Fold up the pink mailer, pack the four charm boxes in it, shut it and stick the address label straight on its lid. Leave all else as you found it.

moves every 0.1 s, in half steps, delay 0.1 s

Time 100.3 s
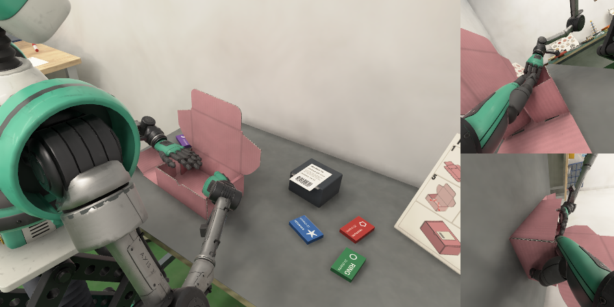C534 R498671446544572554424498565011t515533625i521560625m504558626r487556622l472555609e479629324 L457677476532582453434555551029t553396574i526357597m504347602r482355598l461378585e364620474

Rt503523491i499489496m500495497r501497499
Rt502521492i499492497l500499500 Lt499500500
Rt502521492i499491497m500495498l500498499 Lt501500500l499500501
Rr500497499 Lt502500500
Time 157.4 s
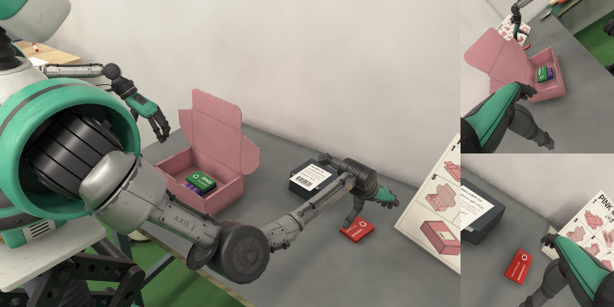C534 R588660416502600502580497559096t515474615i521619616m504620617r487620613l471617592e502616348 L433646493500600500408500539096t515511623i521396625m504395625r487395621l472397603e332590482

R501512510t500504502i500496503m500495503r500495504l501497503
R503540527t500511507i500491507m500489507r500489507l501492507
R503562535t500511507i500489507m500488507r500487507l500490508
R503570530i500487506m500488504r500486504l500489508
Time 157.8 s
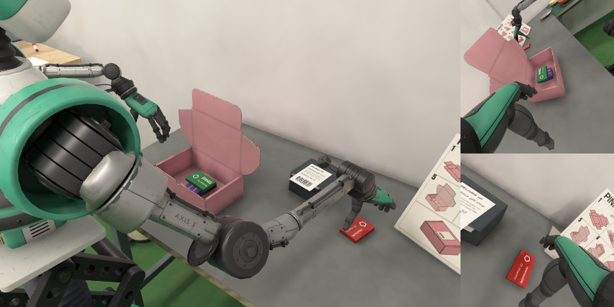C534 R589667421502600502580498559096t515483621i521612622m504610624r487610620l472610599e502616353 L433646493500600500408500539096t515511623i521396625m504395625r487395621l472397603e332590482

R504558516t500507503i500485504m500488502r500488502l500491506
R501536504t500511503m500489501r500489501l501491505
R500518500t500513502i500492501m500488500r500488500l501492504
R499510499t500510501i500491500m500488500r500488500l500491504
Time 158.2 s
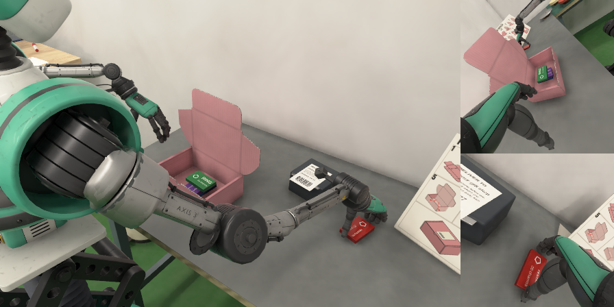C534 R589675423502600502580497559090t515492624i521597626m504597625r487597622l472599605e502615357 L433646493500600500408500539096t515511623i521396625m504395625r487395621l472397603e332590482

R499506501t500499500i500489500m500489500r500490500l500492503
Rt500503501i500501500m501500500r500499500l500495502
Rt500514502i500501501m501501500r500499500
R499502499t501525502i500496501m500501500r500501500
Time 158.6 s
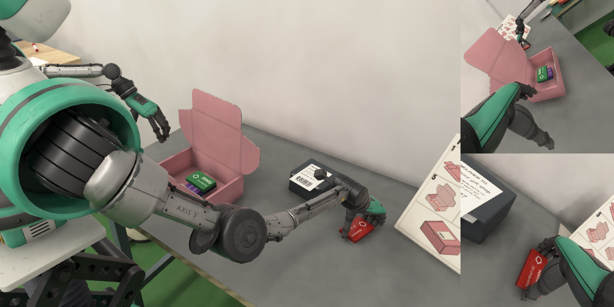C534 R589676423502600501580497559084t515493624i521592626m504591625r487589622l472591609e502615358 L433646493500600500408500539096t515511623i521396625m504395625r487395621l472397603e332590482

Rt501525502i500491501m500495500r501497500
Rt500521501m500492499
hold
Rt499520501r500495500
Rm500493500
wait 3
R500470500
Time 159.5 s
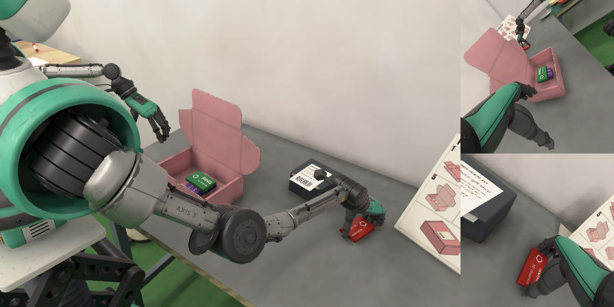C534 R589676423502600501580497559080t516497625i521592626m504592625r487591621l472590609e502615358 L433646493500600500408500539096t515511623i521396625m504395625r487395621l472397603e332590482

R494438500500498500500
R480410496500492500500
R459406491500482500500
R433416483500472500500
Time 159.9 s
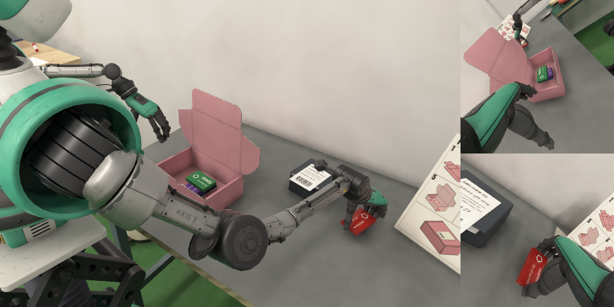C534 R587664422503600502578497562080t515497625i521592626m504592626r487590621l472590609e502617350 L433646493500600500408500539096t515511623i521396625m504395625r487395621l472397603e332590482

R413440477500464503500
R402464474498460504500
R400476475500458503500t498520501r501495500
R398482475500458503500
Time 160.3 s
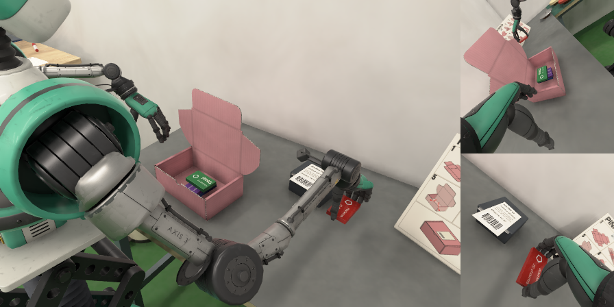C534 R570652418503600502561497579080t515497625i521592626m504592626r487590621l472590609e497620334 L433646493500600500408500539096t515511623i521396625m504395625r487395621l472397603e332590482

R399484474500458503500
R399484474500458503500t500520501r500502501
R399484474500458503500
R400484481498458504500
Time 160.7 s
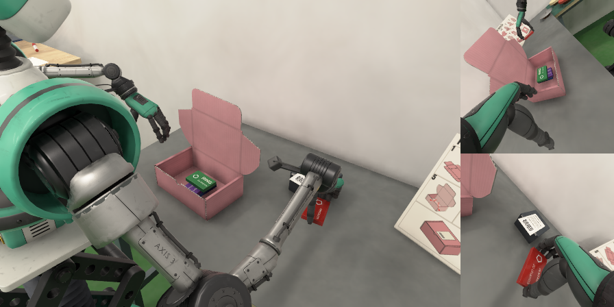C534 R549649412502600503536496593080t514498625i521593626m504593626r488588622l472590609e492619321 L433646493500600500408500539096t515511623i521396625m504395625r487395621l472397603e332590482

R401486491497458503500t501519501i499490500m500491499r499499500
R402488506499458501500
R404490520500458503500
R408492542500458503500e503510521
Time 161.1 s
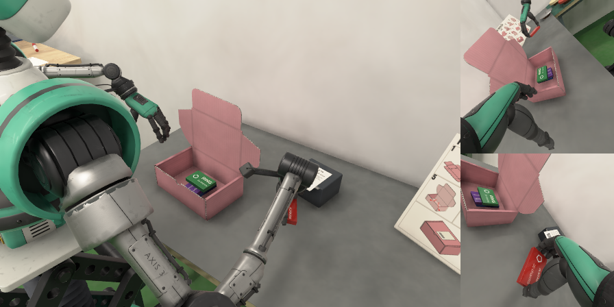C534 R532647411502600502511498599080t514498625i521593626m504593626r487588622l472590609e489618316 L433646493500600500408500539096t515511623i521396625m504395625r487395621l472397603e332590482

R413494562500458503500r500501500
R416496578500460503500
R419496583501462501500
R420498585501462501500
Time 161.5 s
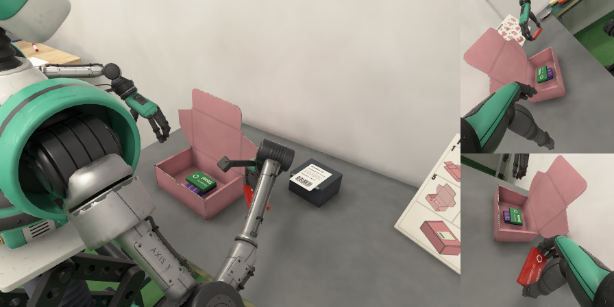C534 R514646422500600502483498598080t514498625i521593626m504593626r487588622l472590609e492620323 L433646493500600500408500539096t515511623i521396625m504395625r487395621l472397603e332590482

R422498586500462500500
R420498588500462500500
R420498588501464501500
R422498586501464501500
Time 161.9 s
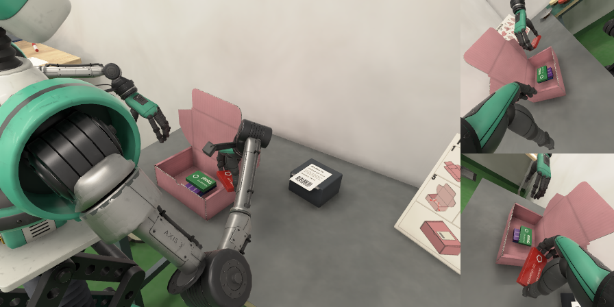C534 R498645440500600502457498590080t514498625i521593626m504593626r487588622l472590609e494623341 L433646493500600500408500539096t515511623i521396625m504395625r487395621l472397603e332590482

R423500585501464501500
R426516579501464501500
R432538571501468501500
R453560549501478499500
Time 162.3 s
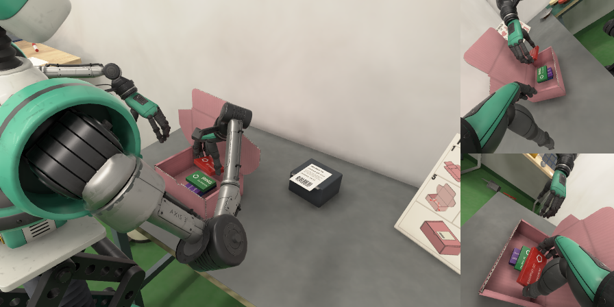C534 R482646457498600501435498576080t514498625i521593626m504593626r487588622l472590609e493623360 L433646493500600500408500539096t515511623i521396625m504395625r487395621l472397603e332590482

R474574527501488499500
R491572508
R499558499
R501536499
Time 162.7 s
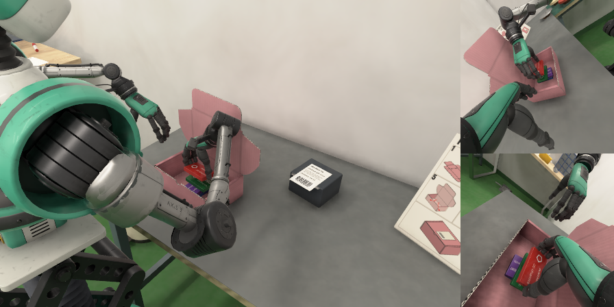C534 R475661464498600501427498569080t514498625i521593626m504593626r487588622l472590609e488625367 L433646493500600500408500539096t515511623i521396625m504395625r487395621l472397603e332590482

R501522499
R501516499
R501516499
R501516499
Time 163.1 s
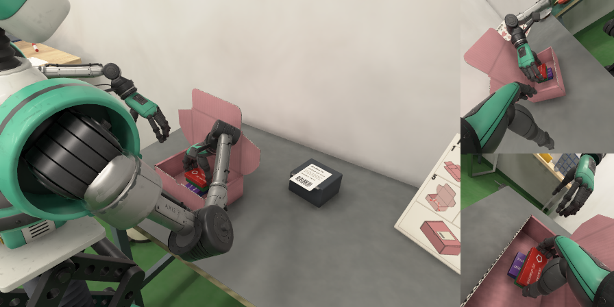C534 R475664464498600503427497569080t515498625i521593626m504593626r487588621l472590609e487626366 L433646492500600500408500539096t515511623i521396625m504395625r487395621l472397603e332590482

hold
hold
R501500501500500500500
hold
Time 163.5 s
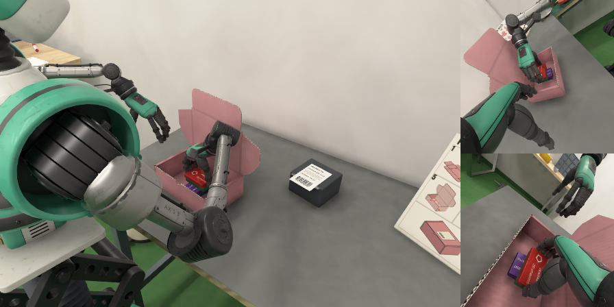C534 R475664464499600504427496569080t515498625i521593626m504593626r487588620l472590609e487626366 L433646492500600500408500539096t515511623i521396625m504395625r487395621l472397603e332590482

hold
hold
hold
R500500500500500500500
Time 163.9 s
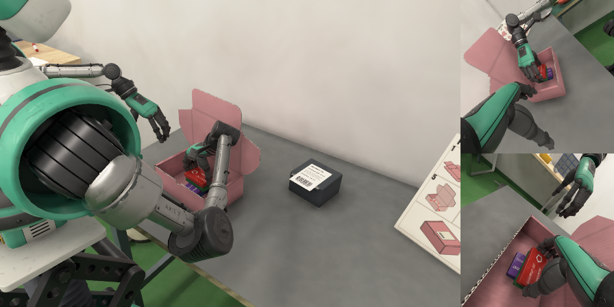C534 R475664465499600505427496568080t515498625i521593626m504593626r487588621l472590609e487626366 L433646493500600500408500539096t515511623i521396625m504395625r487395621l472397603e332590482

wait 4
R500500500500500500500
hold
hold
hold
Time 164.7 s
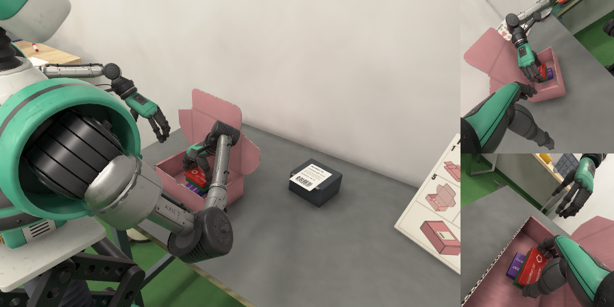C534 R475664465499600505427496568080t515498625i521593626m504593626r487588621l472590609e487626365 L433646493500600500408500539096t515511623i521396625m504395625r487395621l472397603e332590482

R500502500t499512501i500493501m501495500 Lt500498501i500507501m500503500r500504500l500503502
R502508496496500501500t500503500i500498500m500499500 Lt500493501i500512501m500509500r500510500l501507504
R502514496493500501500t500499500i500501500m500501500l500501500 Lt500488501i500513500m500512500r500512500l501509504
R502514496t500499500i500501500m500501500r500502500l500502499 Lt500488501i500511500m500512500r500512500l501510504
R502512496494502500500t501498500i500501500m500501500r500502500l500502499 Lt500492500i500511500m500512500r500512500l500511502
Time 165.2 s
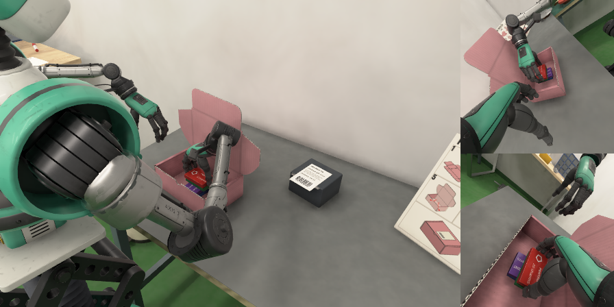C534 R475665465498600504427496568084t514496624i521595625m504596626r487590621l473590609e487626366 L432646493500600500408500539076t515500626i521411625m504407625r487408621l473409608e331590482

Rt500497500i500502500m500501500r500502501l500504499 Li500512500m500512500r500512500l499512501
Rt500493499i500504501m500507500r500506500l500507497 Lt500498498i500511500m500512500r500512500l499510500
Ri500504501m500508500r500514500l499511495 Lt500492500i500512500m500512500r500512500l500510500
Rt501498500i500505499m500506500r500514500l499509496 Lt500489500i500505500m500512500r500510500l500503500
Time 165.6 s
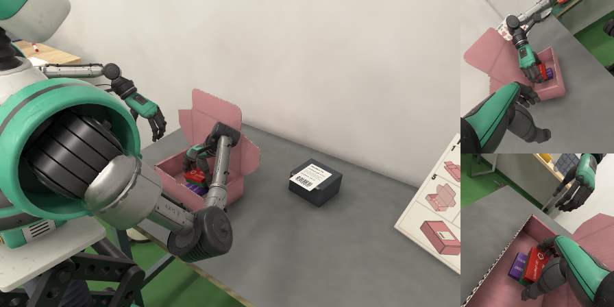C534 R475665464498600503428497569096t514491624i521601626m504602626r487595621l473595607e487626366 L433646493500600500408500539058t515495624i521424626m504421626r487422622l472422610e332590482

R501502499r500511500 Lt500489500i500505500m500505500r500505500l500503500
Ri500502499m500499499r500502500l500502499 Lt500490500m500504500r500503500l500503500
Ri500499500m500498500r500497501 Lt500497500i500502500m500501500
Rr500496501 Lt500495499i500504499m500503499
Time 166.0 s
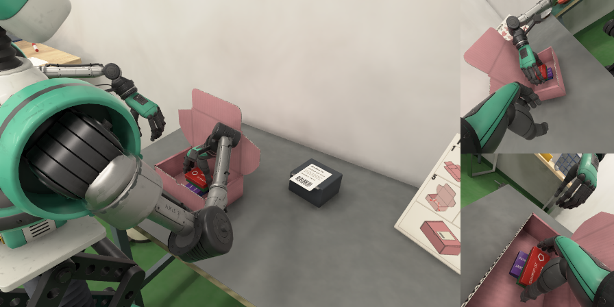C534 R476666464498600502428498569096t515490624i521604625m504604625r487607621l472602603e487626366 L433646493500600500408500539037t515482625i521430626m504430626r487429621l472427610e332590482

Lt500497500i500501500m500501500
Lt500498500
Lt500492499i500503500m500502500
Lt500497500i500499500m500499500
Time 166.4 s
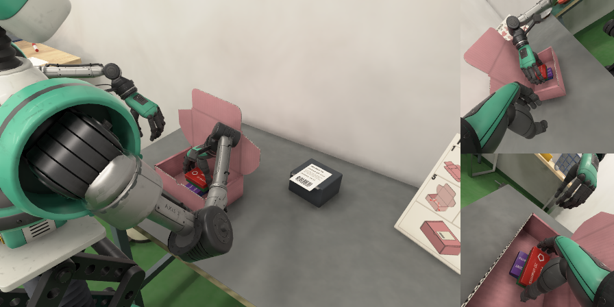C534 R476666464498600502428498569096t515490624i521603625m504604626r487604622l472602603e487626366 L433646493500600500408500539031t515478624i521433625m504432625r487430621l473428610e332590482

R500498500 Lm500499500
R500494500
R500488500
R500480500
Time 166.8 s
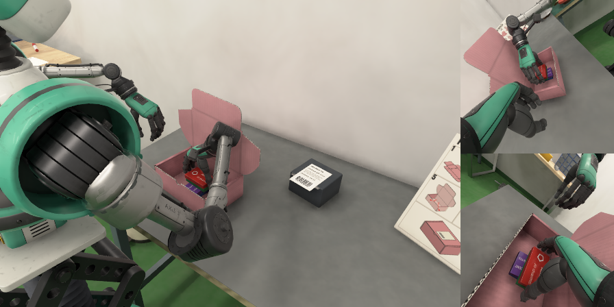C534 R475665464498600502428498569096t515490624i521603625m504604626r487604622l472602603e487626366 L433646493500600500408500539030t515476624i521431625m504431625r487430621l473428610e332590482

R500470500
R501468501
R500480500
hold
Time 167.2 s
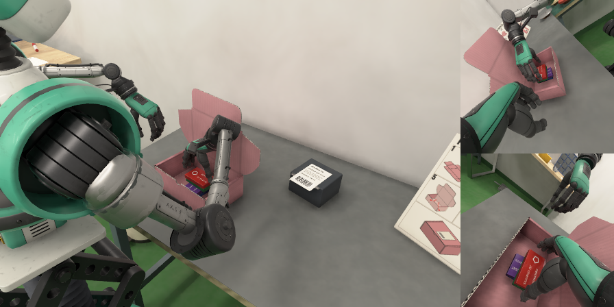C534 R476660464498600502428498569096t515490624i521603625m504604626r487604622l472602603e489625367 L433646493500600500408500539030t515476624i521431625m504431625r487430621l473428610e332590482

hold
hold
R503470497t500506501i500494501m500497500r500497500l500497501 L503498506494494500500
R507440493499502501500t500511501i500488501m500491500r500491500l500493504 L507496513489486500500
R529424476497512506500t499513500i500487500m500489500r500489500l500495503 L508492520485480498500
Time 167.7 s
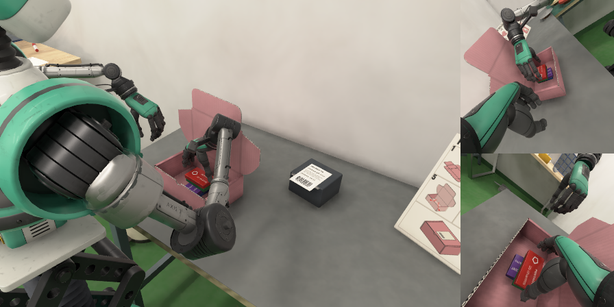C534 R476656464498600502428498569091t516494625i521599626m504602626r487602622l472600604e490624367 L433646493500600497407501536030t515476624i521431625m504431625r487430621l473428610e332590483

R550434454493522510500t499510500i500490500m500489500r500489500l500498501 L509492522483478497500
R569454433490530512500t500510500i500490500m500488500r500489500l501497501 L509492522482476498500
R576474424490532512500t500512500i500489500m500488500r500489500l500494502 L510492523480476496500
R582486418488534514500t500511500i500489500m500488500r500489500l500490502 L510492526480476496500
